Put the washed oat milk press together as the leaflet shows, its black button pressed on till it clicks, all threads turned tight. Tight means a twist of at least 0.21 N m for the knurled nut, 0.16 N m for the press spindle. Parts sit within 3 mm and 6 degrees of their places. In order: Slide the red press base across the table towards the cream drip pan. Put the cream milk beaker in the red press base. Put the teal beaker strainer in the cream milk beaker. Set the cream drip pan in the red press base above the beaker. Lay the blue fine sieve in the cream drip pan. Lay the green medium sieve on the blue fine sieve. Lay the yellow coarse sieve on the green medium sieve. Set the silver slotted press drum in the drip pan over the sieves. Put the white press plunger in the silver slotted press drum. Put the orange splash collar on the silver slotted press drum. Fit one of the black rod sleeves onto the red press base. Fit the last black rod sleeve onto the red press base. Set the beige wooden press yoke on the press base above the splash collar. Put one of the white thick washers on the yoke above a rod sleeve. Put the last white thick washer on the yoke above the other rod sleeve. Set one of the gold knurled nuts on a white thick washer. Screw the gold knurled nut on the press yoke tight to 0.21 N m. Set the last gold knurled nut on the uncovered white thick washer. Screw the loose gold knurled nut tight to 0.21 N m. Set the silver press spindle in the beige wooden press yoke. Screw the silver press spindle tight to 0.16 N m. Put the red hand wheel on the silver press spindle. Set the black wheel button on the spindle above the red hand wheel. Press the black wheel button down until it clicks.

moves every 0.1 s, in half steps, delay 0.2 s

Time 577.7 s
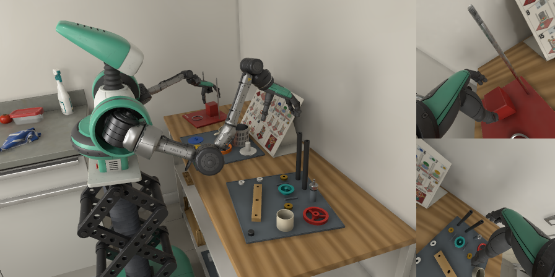C526 R557619529500600500596500528096t515488623i521606624m504606625r487607622l472604602e494638492 L495675737516598508412517456082t515502624i524405626m506405625r490460566l479461560e405636666

L500536500
L499526498
L499514498
L500506500
L500502500
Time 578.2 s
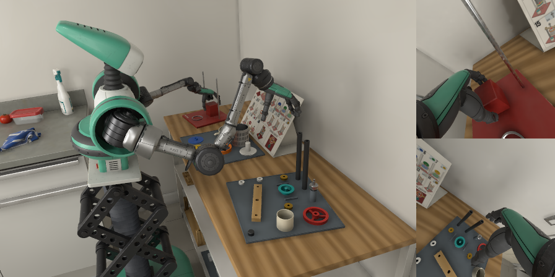C526 R557619529500600500596500528096t515488623i521606624m504606625r487607622l472604602e494638493 L495686736515599507412517456082t515502624i524405626m506405625r490460566l479461560e407639665

hold
hold
L500498500502500499500t500496500i500502500m500503500
Lt500491500i500508500m500508500
Lt500487500i500511500m500512500
Lt500487500i500511500m500512500
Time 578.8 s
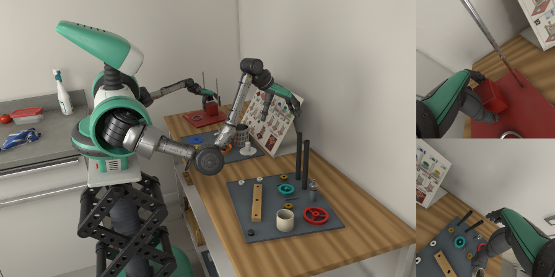C526 R557619529500600500596500528096t515488623i521606624m504606625r487607622l472604602e494638492 L495687736515599508412517456081t515501624i524405626m506405625r490460566l479461560e407640664

Lt500489500i500511500m500511500
Lt500497500i499500500m500501500r500500499
Lt501484499i499505500m500506499r500500498l500500498
L497500499t502470495i499511499m500512497r500500497
L496498495t502464492i499516498m500516496r500500497l501500497
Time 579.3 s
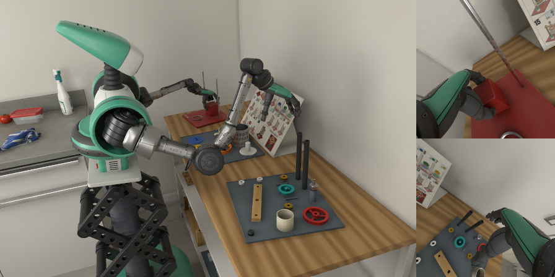C526 R557619529500600500596500528096t515488623i521606624m504606625r487607622l472604602e494638492 L495687736516598508412517457059t515490624i523417626m506417626r490460566l479461560e407640664

L493498490t502466492r500500497
L488498484t503465491i499520497m500521495r500500497l501499497
L481498473i499521497r500500497e451498503
L473496460t504468492i499523497m500524494r500500497l500500498e436496505
L464496446500502500500t504468491i499523497m500523494r500500497l500500498
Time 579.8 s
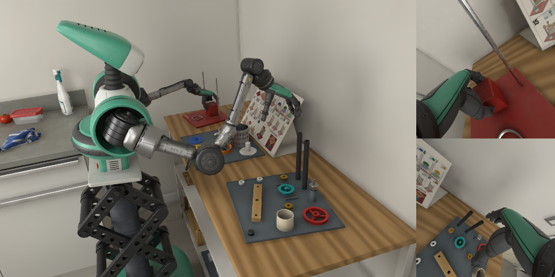C526 R558619530500600500596500528096t515488623i521606624m504606625r487607622l472604602e494638493 L494687735516598508412518456055t514484624i523414625m506414626r491460561l479460556e404641664

L457496436
L453494431r499499498l500499498
L456494434
L462496441
L467494452i498523498r500499499l500499498
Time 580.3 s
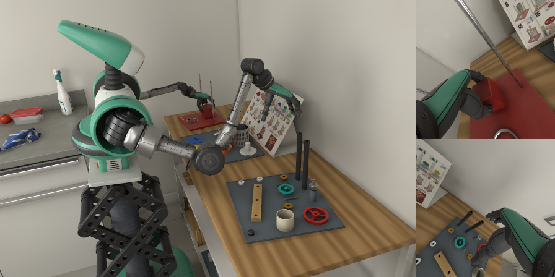C526 R558619530500600500596500528096t515488623i521606624m504606625r487607622l472604602e494638493 L486687723516598508412518456055t511481624i524412625m507411626r490460558l479460553e387639665

L472494458
L476494467
L482494475t509470492r500499499
L487494482500500500500
hold
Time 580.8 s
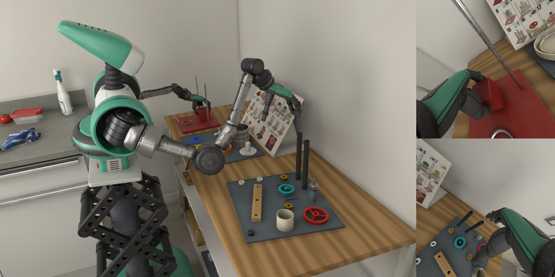C526 R558619530500600500596500528096t515488623i521606624m504606625r487607622l472604602e494638493 L480687715516598508412518457054t508480623i524412625m507410626r490459557l478458551e376638663

hold
hold
hold
hold
L495496489
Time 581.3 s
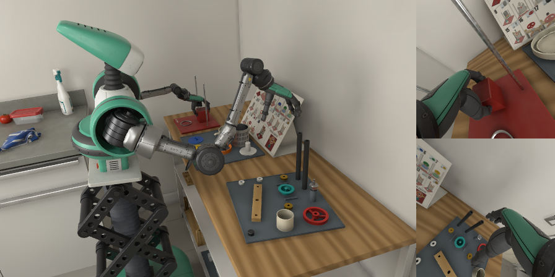C526 R558619530500600500596500528096t515488623i521606624m504606625r487607622l472604602e494638493 L479687714515598508411517457054t508481623i524413625m507411626r490458556l478458551e375639662

L493496485500498500500
L491496476500496500500
L488496468499494498500
L484496461499494498500
L483496457500494500500
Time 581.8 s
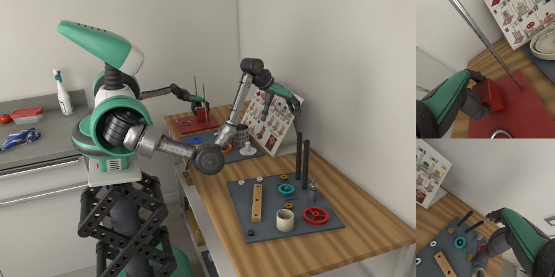C526 R558619530500600500596500528096t515488623i521606624m504606625r487607622l472604602e494638493 L479687712515598509412517456054t507481623i524413625m507411626r490458556l478458551e374639661

L484496461
L488496470
L490496478499498498500
hold
hold
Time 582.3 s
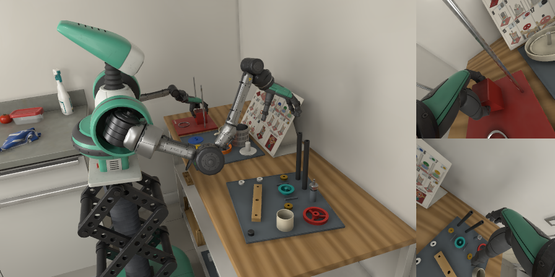C526 R558619530500600500596500528096t515488623i521606624m504606625r487607622l472604602e494638493 L477687707515598509414518453054t504480623i524413625m507410626r490458556l478458551e370642659

hold
hold
hold
L498498496t509477495i498516499m499520497r500499500
L498500501500500500500t503492499i499505500m499507500
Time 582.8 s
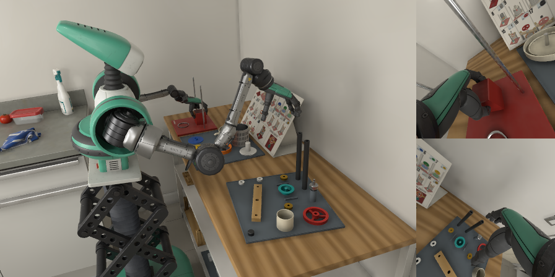C526 R557619530500600500596500528096t515488623i521606624m504606625r487607622l472604602e494638492 L476687706515598509414518453054t504481623i524414626m508410626r490458556l478458551e370642658

Lt500499500i500499500m500499500r500501500
L498498501t499500500i500498500m500498500r500501500
L500492500t500501500i500497500m500497500
L500480500t500501500i500497500m500497500
L499462498t502506500i500494500m500494500r500500501l500501501
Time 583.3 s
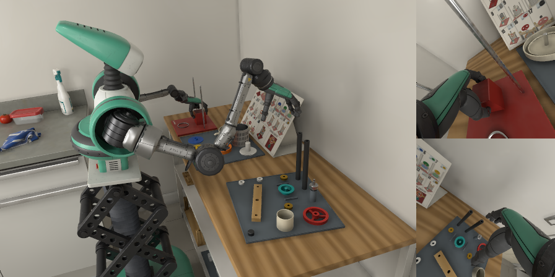C526 R557619529500600500596500528096t515488623i521606624m504606625r487607622l472604602e494638492 L476687706515598509413517453058t504483623i525412626m508408626r490458556l478458551e370642658

L499450498t507518500i500490500m499490499r500502503
L499452498t508517501i499491500r500501506l500501504
L500466500t507512501i499496500m499496500l500501504
L500482500t505503501i499502500m499501500r500500503l501501506
Li500504500m499504500r500500502
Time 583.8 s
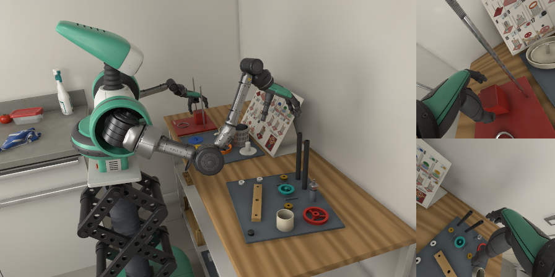C526 R557619529500600500596500528096t515488623i521606624m504606625r487607622l472604602e494638493 L476677706515598509414518453085t511500624i524401626m507398625r490460560l478460553e369640659

Li500504500m500505500r500500502l501501504
Lm500505500l500500502
Lm500504500r500500502
Lr500500502e505518491
L498500501e514544478
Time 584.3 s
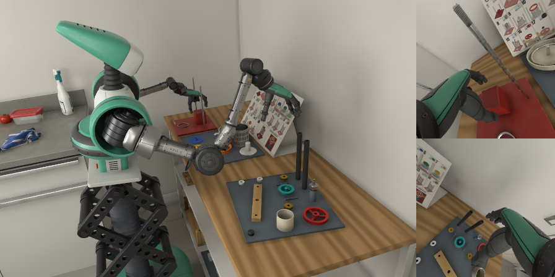C526 R557619529500600500596500528096t515488623i521606624m504606625r487607622l472604602e494638493 L476676706515598509414518453081t514501625i524406626m506404625r490460564l479461559e370640659

Le525562469
Le531564466
L500500500e534560464
R497496495 L499492498t501497500i500502500m500504500e535548471
R493486481500504500500 L501468497500502500500t501496500i500504500e524518491
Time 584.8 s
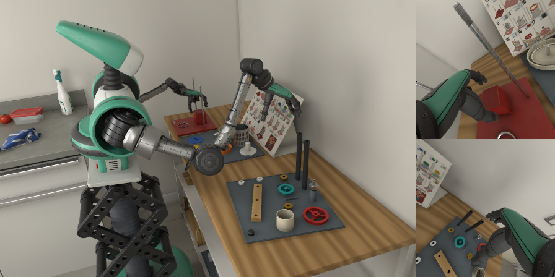C526 R557619529500600500596500528096t515488623i521606624m504606625r487607622l472604602e494638493 L476676706515598509414518453080t514501625i524406626m506405625r490460566l479461559e374650654

R490480459500508500500e503484454 L500440496500506500500t501500500i500499500m500501500
R484480426500514500500e498478409 L499408494501510502500t500490500i500505500m500505499r500500499l500500499
R481490401500518500500e486484390 L500390487499512503500t500499500i500501500m500501500r500500501l501500500
R483502391500520500500e476494396 L503382479499514503500t500488500i500506500m500506500r500500499l500500499
R489512390501520502500e466494397 L505386469499514503500t500503500i500499500m500499501r500500501l500500501
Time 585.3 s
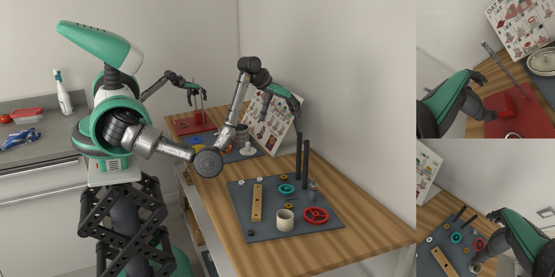C526 R555615519500600500598500520096t515488623i521606624m504606625r487607622l472604602e494635483 L476662706515599508411517457070t515495625i524409626m506410625r490460565l478461559e379653653

R494518392501520502500e456484390 L511392457499514503500m500499500
R498518391500520500500e445474386 L519400445499512503500
R496522392500520500500e435468389 L527422426499512503500
R494522391500522500500e429464398 L537446413499514503500
R487522391500522500500e429472418 L545478402499514503500
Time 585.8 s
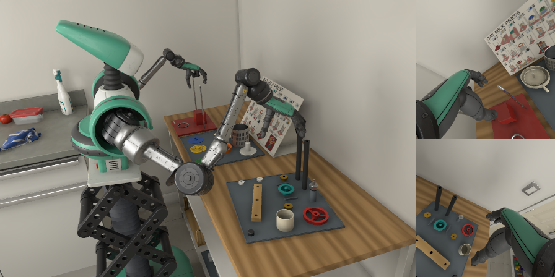C526 R553619491500600500600500503096t515488623i521606624m504606625r487607622l472604602e484632455 L479635695513599506407515467071t515496625i524410626m506410625r490460566l478461560e384640664

R480520395500520500500 L551502400498514501500
R470516397500520500500 L550522398498514501500
R460508399498520501500 L545530398498512501500
R449502404498520501500e450526481 L543536397498512501500e528496504
R440498409498520501500 L541540397498514501500e539508499
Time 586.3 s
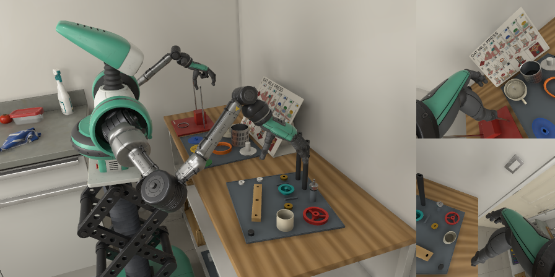C526 R548624463501600500599499484096t515488623i521606624m504606625r487607622l472604602e465626435 L491633669512599504403512479071t515496625i524410626m506410625r490460566l478461560e388631668

R434496414501522502500 L542542399499514503500e548520495
R427492419499522503500e455526492 L539542398499514503500e556534487
R426488426499520503500e445506481 L536542397500514500500
R431486437499518503500e447498480 L534544396500514500500
R446488454499512503500e460498485 L532544397499512503500
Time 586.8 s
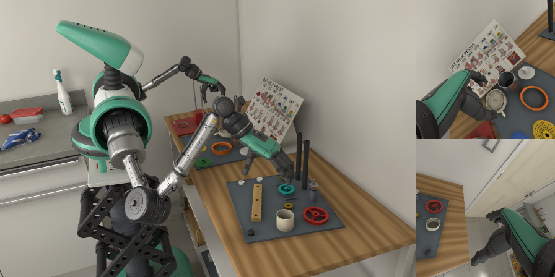C526 R532623441501600500594499466096t515488623i521606624m504606625r487607622l472604602e454635432 L501643643510600503401510491071t515496625i524410626m506410625r490460566l478461560e399634668

R465494472499506503500e472498491 L534544396499512503500
R485498487e487498495 L534546396499514503500
L532544397501514502500
L530544398501512502500
L532542397500512500500
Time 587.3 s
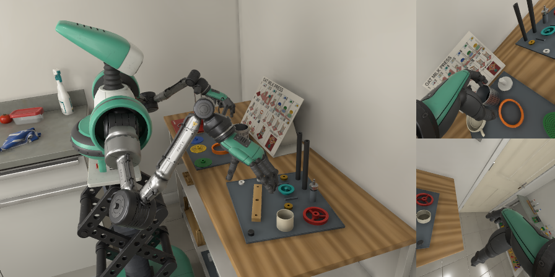C526 R522620433500600500592500460096t515488623i521606624m504606625r487607622l472604602e444635429 L509655616508600502400508503071t515496625i524410626m506410625r490460566l478461560e415644660

L529544396499514503500
L529544396499514503500
L529544396501514502500
L530544398500512500500
L526542400500512500500
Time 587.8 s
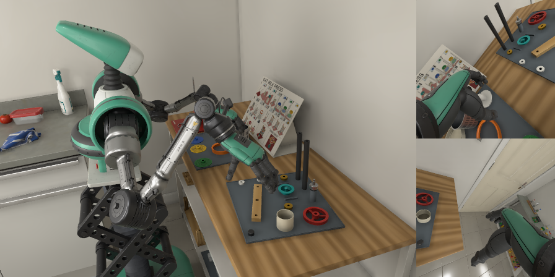C526 R522620433500600500592500460096t515488623i521606624m504606625r487607622l472604602e444634428 L517666589506600501401506514071t515496625i524410626m506410625r490460566l478461560e430652646

L524538409498512501500
L519530432500508500500
R498500501 L513520457500504500500
L504510480
hold
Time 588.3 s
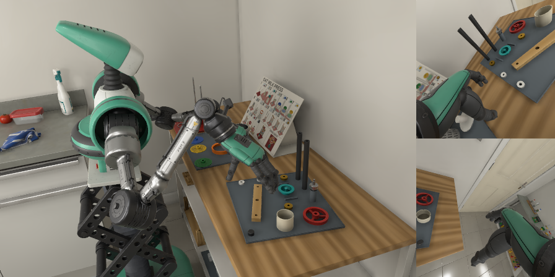C526 R522621433500600500592500460096t515488623i521606624m504606625r487607622l472604602e444634428 L523675567505600502403504523071t515496625i524410626m506410625r490460566l478461560e440656631

hold
hold
hold
hold
B500496500
B500487500
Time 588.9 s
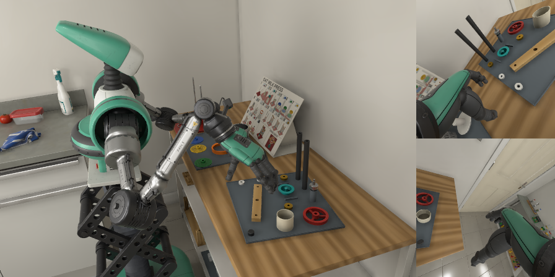C526 R522621433500600500592500460096t515488623i521606624m504606625r487607622l472604602e444635429 L523676565505600501403505524071t515496625i524410626m506410625r490460566l478461560e441656629

B501476500
B502465500
B502457500
B502451501
B502448501
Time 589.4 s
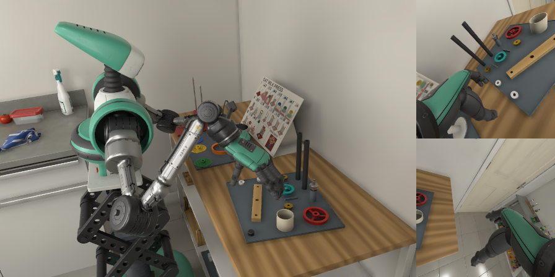C526 R525620423500600499592500460096t515488623i521606624m504606625r487607622l472604602e447635420 L526676555505600501403505524071t515496625i524410626m506410625r490460566l478461560e444656621

B502448501
B502451500
B502457500
B501465500
B501476501
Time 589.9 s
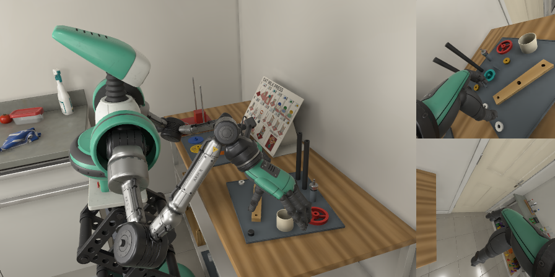C526 R534621398500600500592500460096t515488623i521606624m504606625r487607622l472604602e455635396 L535676530505600501403504523071t515496625i524410626m506410625r490460566l478461560e452656597

B500487500
hold
hold
hold
hold
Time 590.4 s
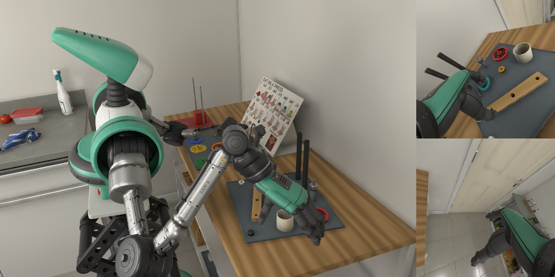C526 R536621389500600500592500460096t515488623i521606624m504606625r487607622l472604602e459635385 L537676522505600501403504523071t515496625i524410626m506410625r490460566l478461560e455656586

hold
L505492482500502500500
L512486464500504500500
L521486435499510503500
L530490413499514503500
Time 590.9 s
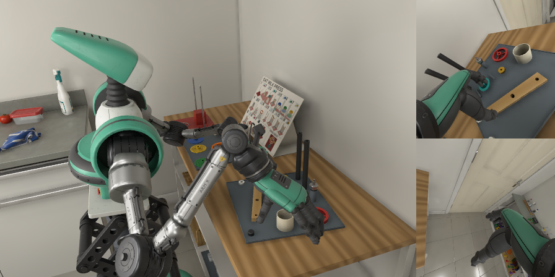C526 R536621390500600500592500460096t515488623i521606624m504606625r487607622l472604602e459635385 L538675520505600501403505524071t515496625i524410626m506410625r490460566l478461560e456656586

L534494401499516503500
L534498396499516503500
L534500396499516503500e547460430
L535502398499518503500e552440441
L534508407499516503500e548432447
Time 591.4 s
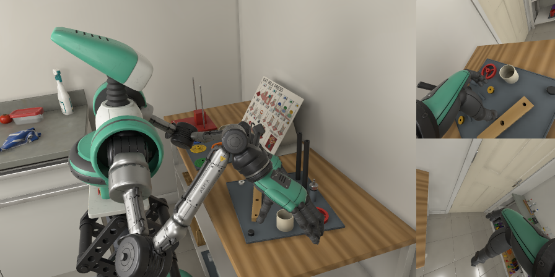C526 R536621390500600500592500460096t515488623i521606624m504606625r487607622l472604602e459635385 L546674497502600500407502536071t515496625i524410626m506410625r490460566l478461560e467652569

L531514420498514501500e537438447
L521520444498508501500e523456463
L512520468e513472481
L504516489e506488495
L502504499499502498500
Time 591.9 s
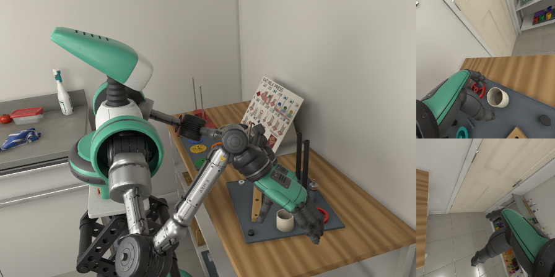C526 R536621390500600500592500460096t515488623i521606624m504606625r487607622l472604602e459635385 L553678477499600501411499546071t515496625i524410626m506410625r490460566l478461560e477637555

L501500502
hold
hold
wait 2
L499500503
hold
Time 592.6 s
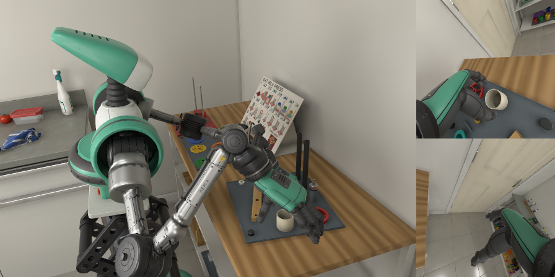C526 R536621390500600500592500460096t515488623i521606624m504606625r487607622l472604602e459635385 L553679477500600500412500547071t515496625i524410626m506410625r490460566l478461560e478635554

hold
hold
L499516503e500498504
L500534504e502496508
L502544504e503494505
L501542502498500501500e503494503
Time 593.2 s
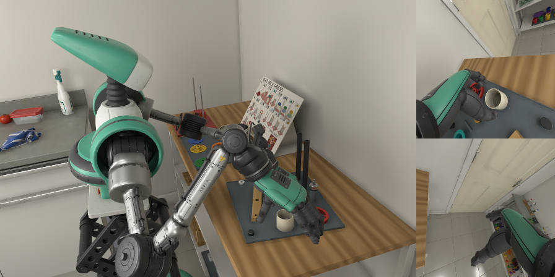C526 R536621390500600500592500460096t515488623i521606624m504606625r487607622l472604602e459635385 L553680477500600500412500547071t515496625i524410626m506410625r490460566l478461560e478635555

L500530500e503494501
L500518500e503494501
L500508500
hold
hold
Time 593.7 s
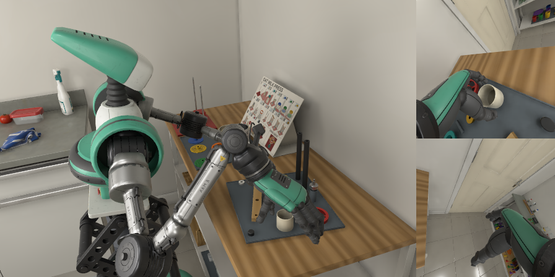C526 R536621390500600500592500460096t515488623i521606624m504606625r487607622l472604602e459635385 L553689477499600500412500547071t515496625i524410626m506410625r490460566l478461560e479634556

hold
L500500500t500496500i500504500m500506500
L502502499t500491500i500509500m500511500e502492499
Lt500490500i500510500m500512500e504490498
Lt500491500i500510500m500512500
Lt500491500i500509500m500505500
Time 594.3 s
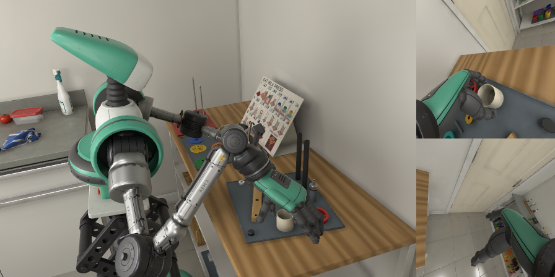C526 R536621390500600500592500460096t515488623i521606624m504606625r487607622l472604602e459635385 L554690477499600500412500547059t515491625i524416626m506417625r490460566l478461560e479633556

Lt500503500i500505500m500499500
Lt500498499i500501499m500502499
Lt500492499i499503499m500505499r500500497l501500498
Lt501484498i499505499m500508498
L500498500l501500497e503492503
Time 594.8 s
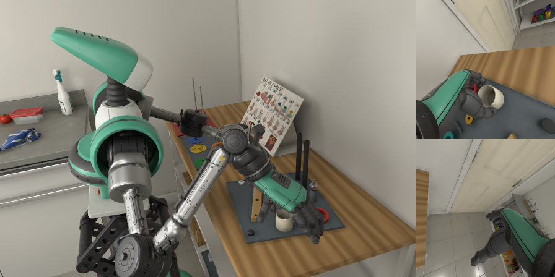C526 R536621390500600500592500460096t515488623i521606624m504606625r487607622l472604602e459635385 L554690477499600500412500547052t515489625i524422626m506422625r490460566l478461560e479632556

L500496500t501484498i500508499m500509498r500500497l501500497e503490503
L499490503
L494476516500496500500r500500497l500500498
L491464537500494500500r500500497l500500498
L483460567499488498500
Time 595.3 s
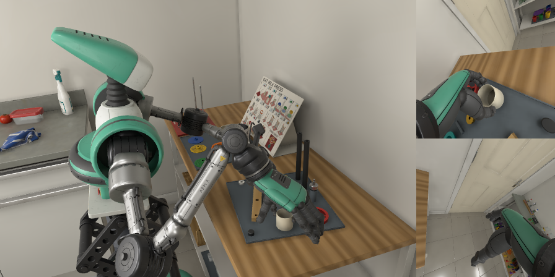C526 R536621390500600500592500460096t515488623i521606624m504606625r487607622l472604602e459635385 L553689478499600500412500547049t515487624i524422625m506423625r491460562l480461556e480631556

L473464594500484500500r499500497l500499498
L465472606500480500500e479492607
L460476609500480500500e471496604
L457482608501480502500r500499499l500499498e460506595
L455486609501480502500e453508590
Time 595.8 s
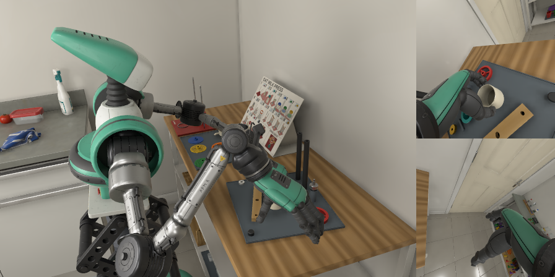C526 R536621390500600500592500460096t515488623i521606624m504606625r487607622l472604602e459635385 L547680498501600499406501535049t515487624i524422625m506423625r490460558l479460553e478630576

L455486607501480502500e448500588
L452488606501482502500r500499499l500499499e445494585
L452490606501482502500e438492579
L450492607501480502500e431490576
L448494608501480502500r500498499e427488571
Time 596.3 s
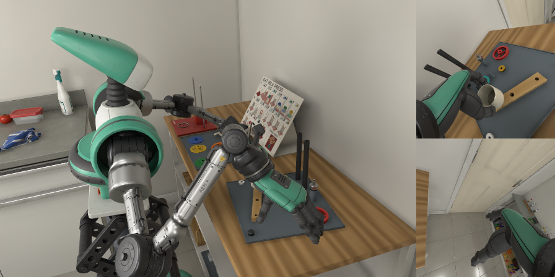C526 R536621390500600500592500460096t515488623i521606624m504606625r487607622l472604602e459635385 L536676525501600499402501519049t515487624i524422625m506423625r490459557l478458551e465630600

L447494606501480502500e421486567
L449494605501480502500e415480564
L447494604501480502500
L447496604501480502500
L447496604500480500500
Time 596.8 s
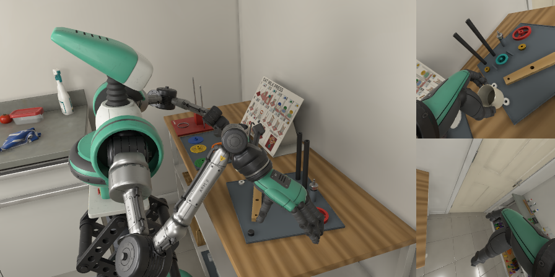C526 R536620390500600500592500460096t515488623i521606624m504606625r487607622l472604602e459635385 L523675552501600499400501501049t515487624i524422625m506423625r490457556l478458551e445626618

L447496604500480500500
L447496604501480502500
L446496602501482502500
L446498602501482502500
L446498602500480500500
